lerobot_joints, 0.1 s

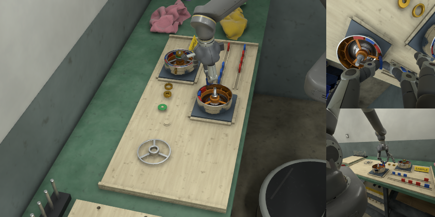R joints -47 31 -19 106 -10 58 49, 504 249 126, -2 -12 -99, 79 -61 6, 2, tips 0 -13 175, 30 95 176, 0 12 178, -30 96 176. Torso joints 808. Camera -224 1376 1174, 49 -56 -67, -78 -62 -6
{"j1.pos": -47.3, "j2.pos": 30.7, "j3.pos": -18.9, "j4.pos": 105.6, "j5.pos": -9.9, "j6.pos": 58.0, "j7.pos": 49.2, "grip.pos": 1, "thumb_x.pos": 0.0, "thumb_y.pos": -12.9, "thumb_z.pos": 175.2, "index_x.pos": 30.3, "index_y.pos": 95.2, "index_z.pos": 176.3, "middle_x.pos": 0.0, "middle_y.pos": 12.4, "middle_z.pos": 177.8, "ring_x.pos": -30.3, "ring_y.pos": 95.8, "ring_z.pos": 175.6, "t1.pos": 807.5}

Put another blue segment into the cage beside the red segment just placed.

{"j1.pos": -49.3, "j2.pos": 31.7, "j3.pos": -20.0, "j4.pos": 106.0, "j5.pos": -11.0, "j6.pos": 56.5, "j7.pos": 52.9, "grip.pos": 0, "thumb_x.pos": 0.0, "thumb_y.pos": 9.4, "thumb_z.pos": 163.8, "index_x.pos": 30.3, "index_y.pos": 95.6, "index_z.pos": 176.3, "middle_x.pos": 0.0, "middle_y.pos": -23.1, "middle_z.pos": 157.4, "ring_x.pos": -30.3, "ring_y.pos": 95.4, "ring_z.pos": 175.8, "t1.pos": 807.4}
